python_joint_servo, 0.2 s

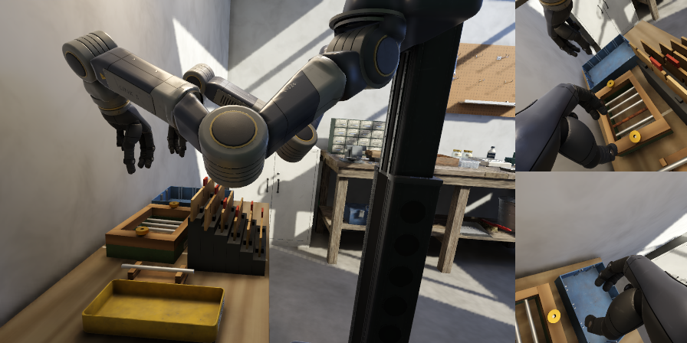R joints -63 57 51 81 -76 -91 47, 531 -54 237, 0 0 -100, 65 -76 1, 45, tips 15 16 124, 24 76 125, 6 77 125, -10 40 66, -21 39 59. L joints 37 61 -50 71 82 -98 -63, 530 183 237, -1 0 -100, -5 100 0, 45, tips 15 -16 124, 24 -76 125, 7 -77 125, -10 -40 66, -21 -39 60. Torso joints 655. Base. Camera 209 765 369, 9 -97 -21, -99 -10 7
right.servo_j([-1.099, 0.997, 0.890, 1.413, -1.322, -1.595, 0.813])
right.gripper.move(0.045)
right.move_thumb(0.015, 0.016, 0.124)
right.move_index(0.024, 0.076, 0.125)
right.move_middle(0.006, 0.077, 0.125)
right.move_ring(-0.010, 0.040, 0.066)
right.move_little(-0.021, 0.039, 0.059)
left.servo_j([0.645, 1.068, -0.867, 1.237, 1.429, -1.710, -1.101])
left.gripper.move(0.045)
left.move_thumb(0.015, -0.016, 0.124)
left.move_index(0.024, -0.076, 0.125)
left.move_middle(0.007, -0.077, 0.125)
left.move_ring(-0.010, -0.040, 0.066)
left.move_little(-0.021, -0.039, 0.060)
torso.move(0.655)
base.move(0.000, 0.000, 0.000)

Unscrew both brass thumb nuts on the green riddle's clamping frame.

right.servo_j([-1.111, 0.953, 0.945, 1.301, -1.336, -1.557, 1.030])
right.gripper.move(0.037)
right.move_thumb(0.015, 0.018, 0.124)
right.move_index(0.024, 0.075, 0.125)
right.move_middle(0.006, 0.076, 0.125)
right.move_ring(-0.009, 0.040, 0.066)
left.servo_j([0.593, 1.039, -0.916, 1.104, 1.428, -1.708, -1.360])
left.gripper.move(0.037)
left.move_thumb(0.015, -0.018, 0.124)
left.move_index(0.024, -0.075, 0.125)
left.move_middle(0.007, -0.076, 0.125)
left.move_ring(-0.010, -0.040, 0.065)
left.move_little(-0.022, -0.039, 0.060)
torso.move(0.656)
